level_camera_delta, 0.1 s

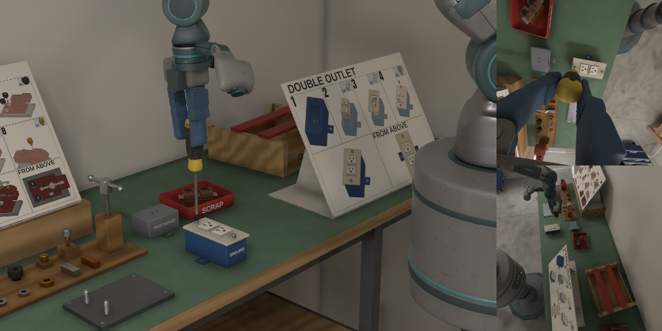R -101 470 1452, 4 100 -2, 64 -4 -77, 31. Base. Camera 1555, 0 34 94, 100 1 0

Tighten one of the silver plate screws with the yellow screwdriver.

R497502497500560501470 B500500500
